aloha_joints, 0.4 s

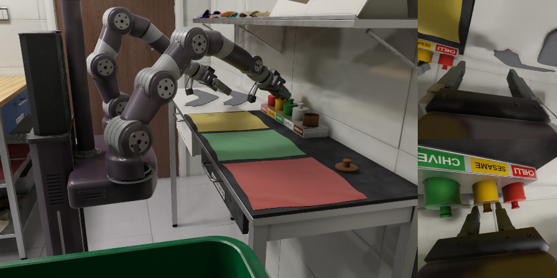R joints -24 36 -1 79 0 10 0, 661 82 939, 75 34 -57, -41 91 -1, 36. L joints 13 -19 32 116 -9 -4 9, 483 282 934, 80 17 -58, -21 98 0, 94. Torso joints 485. Base. Camera 1 -1149 1208, 27 91 -31, 96 -29 0
[0.222, -0.331, 0.550, 2.027, -0.165, -0.061, 0.160, 1.00, -0.424, 0.630, -0.015, 1.379, -0.007, 0.180, 0.002, 0.39, 0.485, 0.000, 0.000, 0.000]

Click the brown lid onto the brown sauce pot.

[0.222, -0.332, 0.550, 2.028, -0.165, -0.062, 0.161, 1.00, -0.422, 0.526, 0.009, 1.496, 0.002, 0.143, -0.008, 0.39, 0.485, 0.000, 0.000, 0.000]
